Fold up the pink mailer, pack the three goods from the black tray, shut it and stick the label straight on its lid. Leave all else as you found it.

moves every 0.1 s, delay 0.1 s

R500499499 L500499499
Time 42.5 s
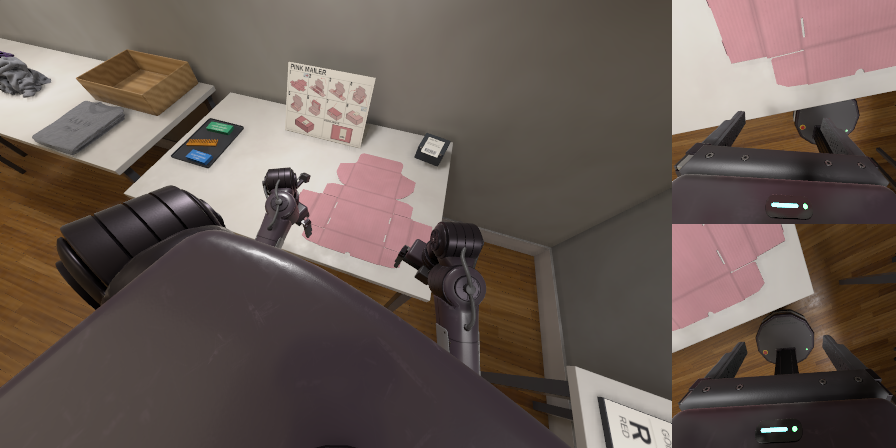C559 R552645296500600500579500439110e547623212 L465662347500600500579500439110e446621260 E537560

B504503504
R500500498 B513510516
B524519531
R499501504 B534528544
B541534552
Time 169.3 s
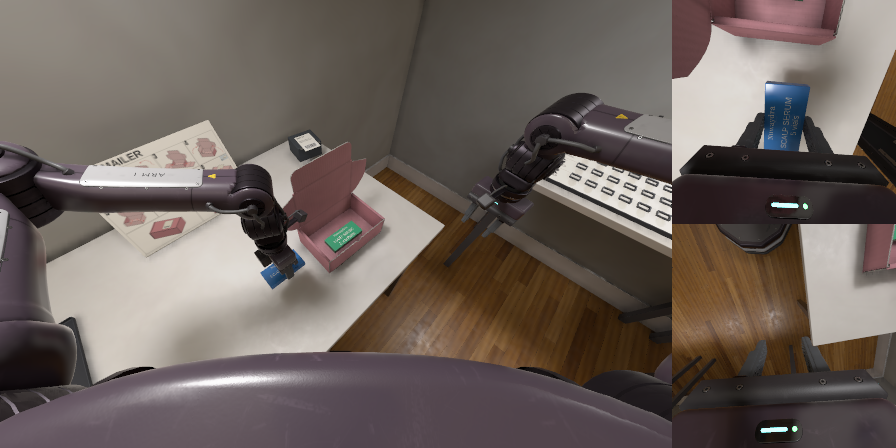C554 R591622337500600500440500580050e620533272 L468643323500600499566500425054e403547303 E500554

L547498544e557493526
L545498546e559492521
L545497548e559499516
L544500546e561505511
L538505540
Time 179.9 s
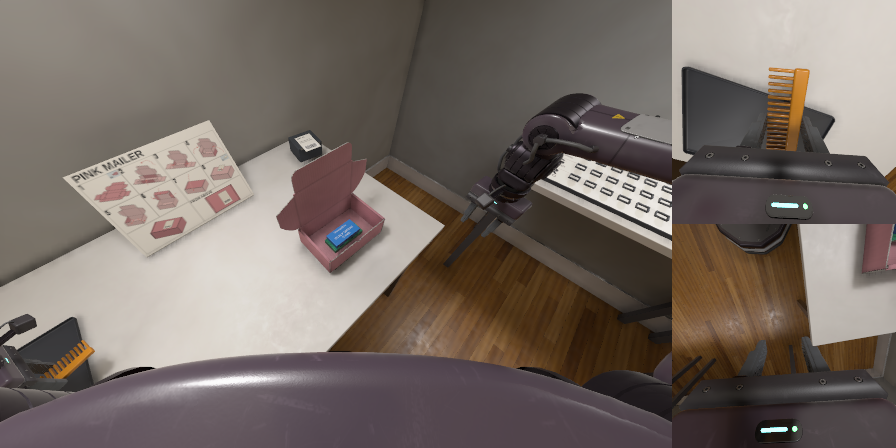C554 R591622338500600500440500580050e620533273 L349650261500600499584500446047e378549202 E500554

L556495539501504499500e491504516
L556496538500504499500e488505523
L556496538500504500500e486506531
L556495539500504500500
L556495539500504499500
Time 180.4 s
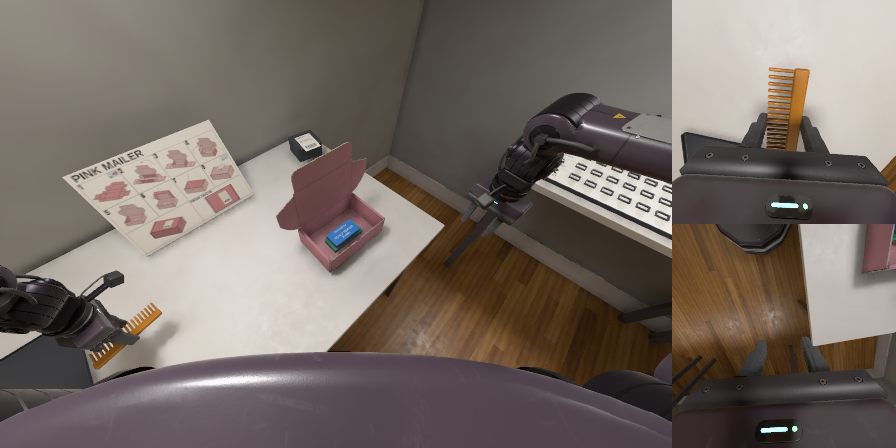C554 R591622338500600500440500580050e620533273 L377648281499600499580500440047e373551211 E500554

L556496538500504499500
L555496538501504500500
L555495538501504500500
L556495538500504499500
L556495538500504499500
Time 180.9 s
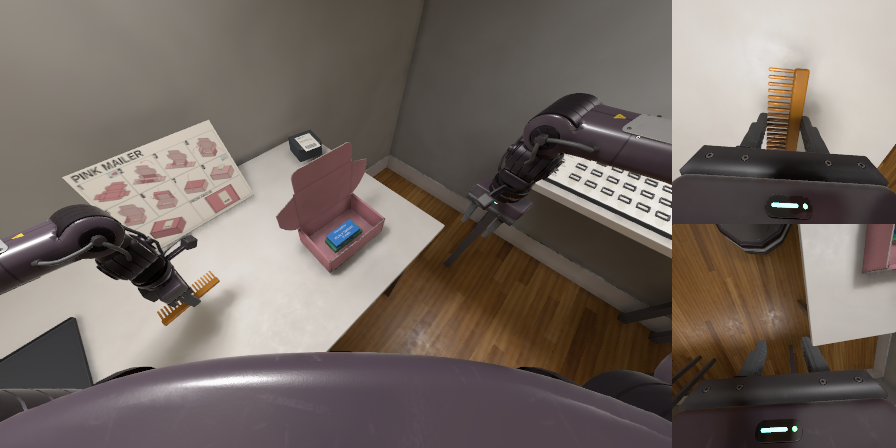C554 R591622337500600500440500580050e620533273 L410645304500600499575500434047e368551250 E500554

Re499501502 L556495538500504500500e520496573
L556496535500504500500e528495570
L558496528501504500500e532496562
L561496519501504499500e536500555
Re498499503 L563496511500504499500e542494551
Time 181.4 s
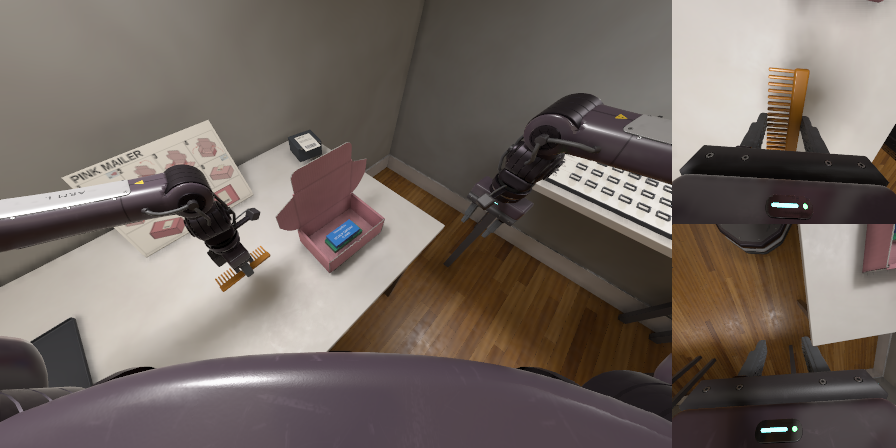C554 R591622337500600500440500580050e620533272 L442643321500600500570500428047e383550285 E500554

L564498505500504500500e547495548
L562498509501503500500e552493543
Re499501503 L559498517500502499500e555491537
L554498530500502499500e557493531
L549499539
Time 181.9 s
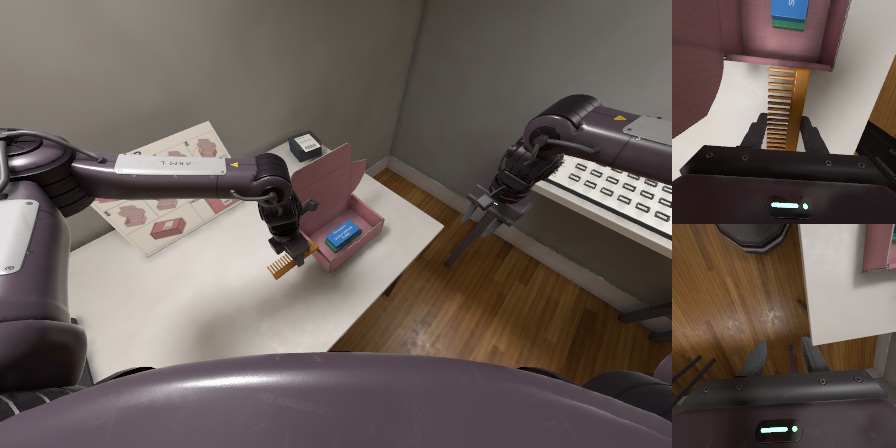C554 R591623337500600500440500580050e620534272 L475643330500600499566499425047e411546307 E500554

L548498545
L545500545
L542502544
L538505540
L528514530
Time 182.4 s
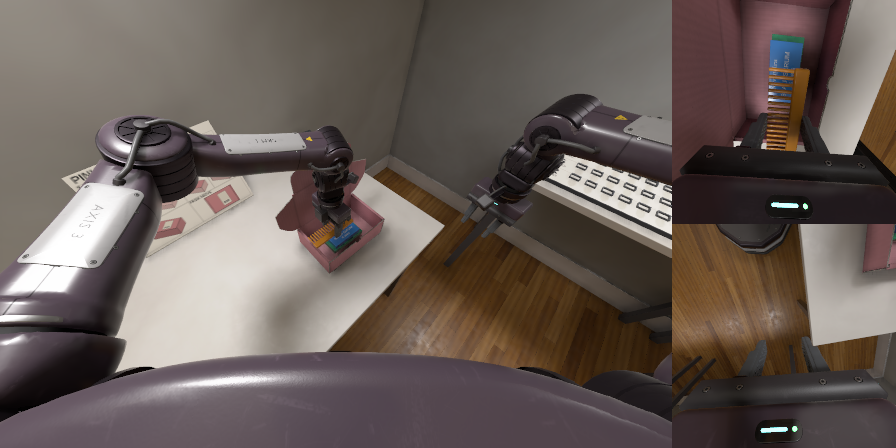C554 R591623337500600500440500580050e619534272 L498644352500600499566499425047e437548313 E500554

L517522519
L507528509
L500529503
L498525500
L498519498501500500514
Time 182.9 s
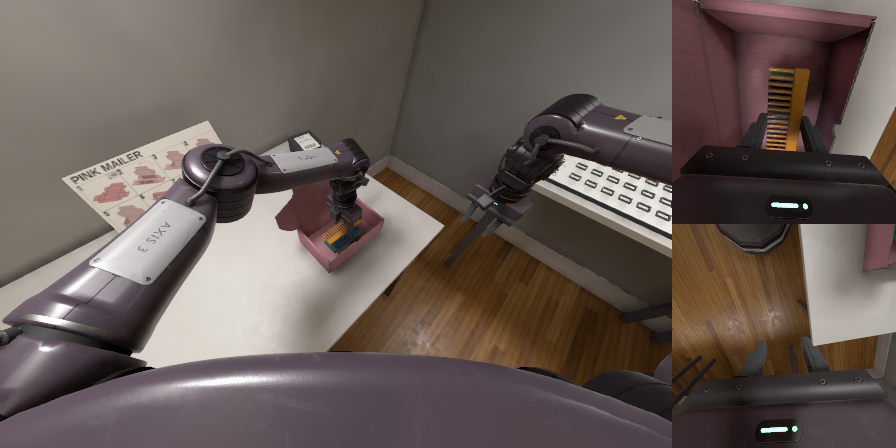C554 R591622337500600500440500580050e619534272 L505658360500600499566499425047e457559311 E500554

L498511498
hold
hold
hold
hold
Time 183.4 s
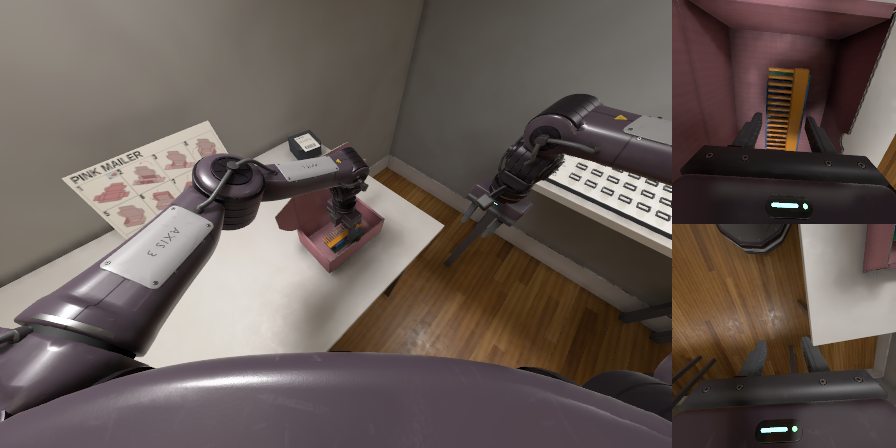C554 R591622337500600500440500580050e619534272 L505661360500600500566500425061e458561311 E500554

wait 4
L497498498
hold
hold
L498499498
hold
L498496498
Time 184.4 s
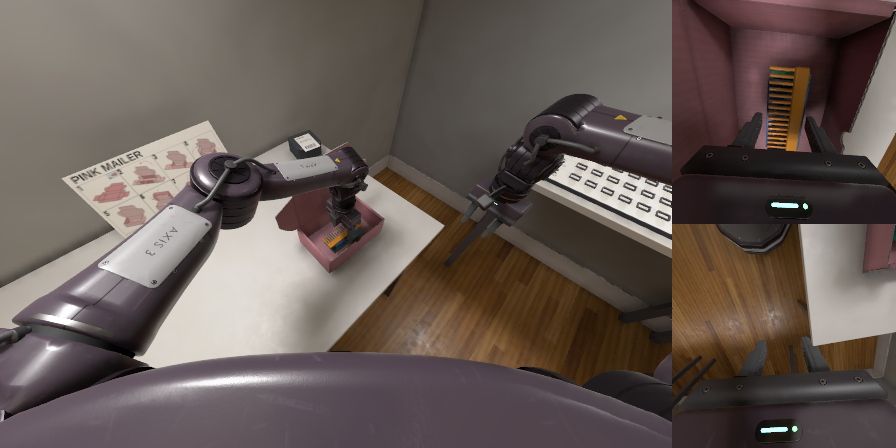C554 R591622337500600500440500580050e619534272 L505661360500600500566500425061e457561311 E500554

L497478495
L493458490500501500489
L485456481500502500500
Re498500503 L475467473500503500500e460470503
L465481463499505500500e452474499
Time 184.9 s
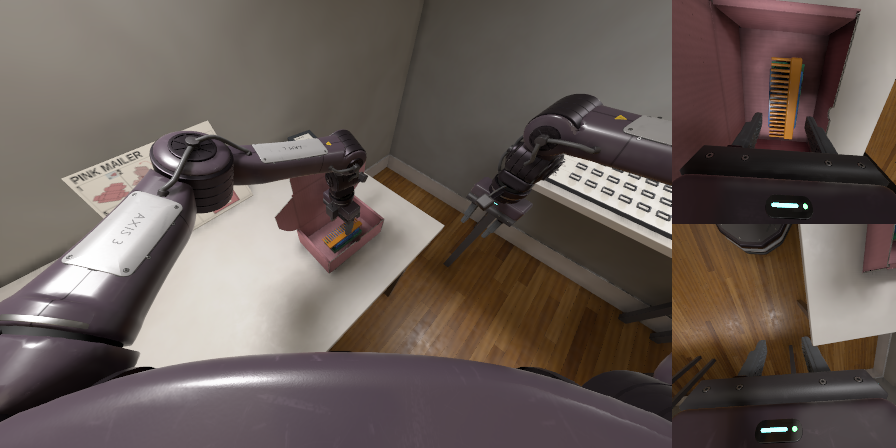C554 R591623337500600500440500580050e619534272 L501648356500600500565500424061e446552313 E500554

L458491456499506500500e449483494
L455495454499506500500e445490489
L454496453499506500500
L454496456499510500500
L455495463499515500500
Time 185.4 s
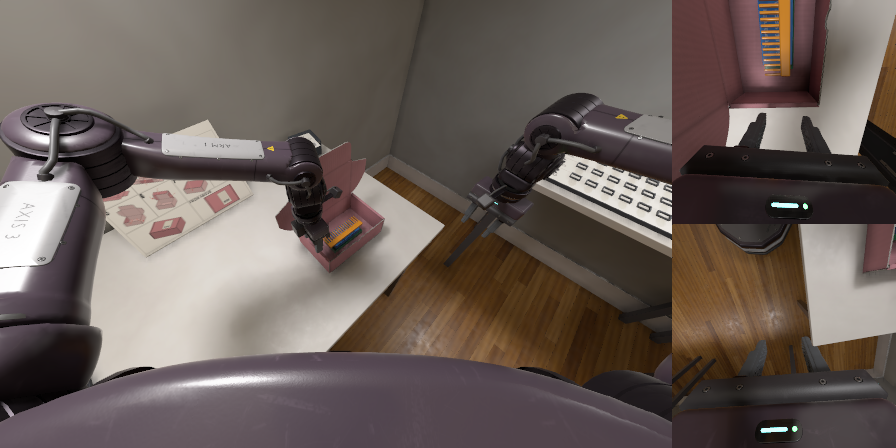C554 R591622337500600499440500580050e620533272 L478640332500600500555500416050e411542306 E500554

L455494473499525501500
L456493484500535501500e465488476
L457492494500543500500e472485476
L458491500499548500500e474490476
L458490503499551500500e476496476
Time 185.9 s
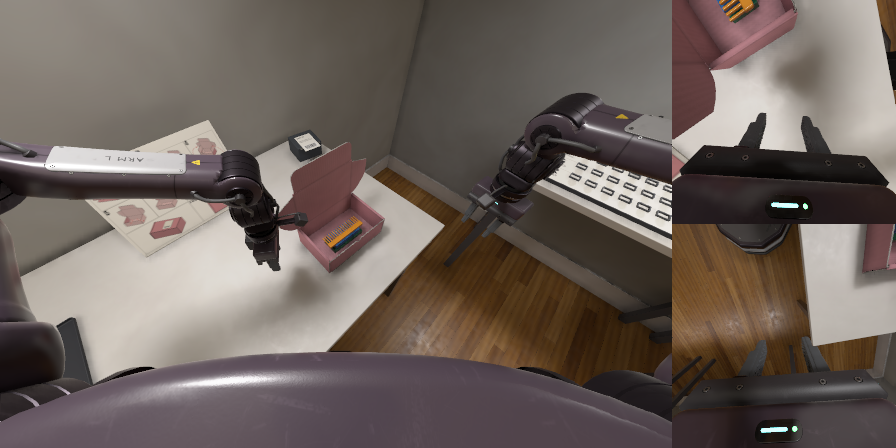C554 R591622337500600500440500580050e620534272 L456637322500600500505500400050e395537296 E500554

L457490504500553500500
L457490504501553500500
L458490503500552501500
L472493501500536501500
L489497500500514500500
